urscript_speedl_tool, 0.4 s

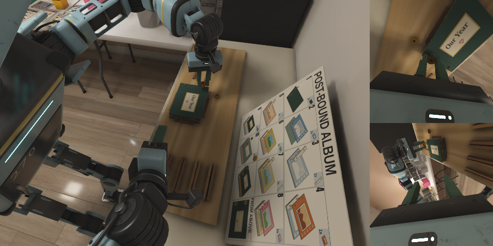R -68 416 241, 6 41 91, -10 91 -40, 60. L 49 537 565, -1 100 0, -100 -1 -9, 20. Camera 1436, -3 81 58, 100 4 0

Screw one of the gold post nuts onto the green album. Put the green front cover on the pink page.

speedl(in_tool([0.000, 0.001, -0.001, 0.00, 0.00, 0.00]), a=5) # right
rq_move(116) # right
speedl(in_tool([-0.015, 0.000, 0.020, 0.00, 0.00, 0.00]), a=5) # left
rq_move(255) # left
